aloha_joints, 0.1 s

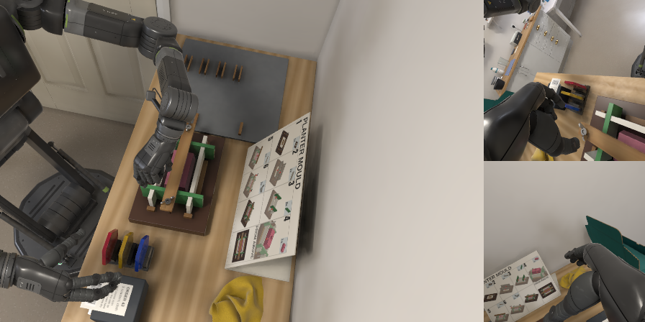R joints 47 56 -28 114 -118 52 -97, 534 -197 384, 30 82 -48, 94 -33 3, 96, tips 15 -12 123, 21 106 124, 4 106 125, -13 107 122, -28 104 102. L joints 69 31 -61 88 98 -79 -64, 477 62 226, 19 -7 -98, 36 93 1, 39, tips 15 -9 125, 15 -84 126, 7 -43 74, -10 -41 66, -22 -39 59. Torso joints 376. Base. Camera 807 -282 1151, -15 47 -87, 88 46 10
[1.208, 0.544, -1.065, 1.533, 1.708, -1.379, -1.123, 0.41, 0.015, -0.009, 0.125, 0.015, -0.084, 0.126, 0.007, -0.043, 0.074, -0.010, -0.041, 0.066, -0.022, -0.039, 0.059, 0.812, 0.983, -0.496, 1.987, -2.051, 0.904, -1.686, 1.00, 0.015, -0.012, 0.123, 0.021, 0.106, 0.124, 0.004, 0.106, 0.125, -0.013, 0.107, 0.122, -0.028, 0.104, 0.102, 0.376, 0.000, 0.000, 0.000]

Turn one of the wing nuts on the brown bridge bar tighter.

done
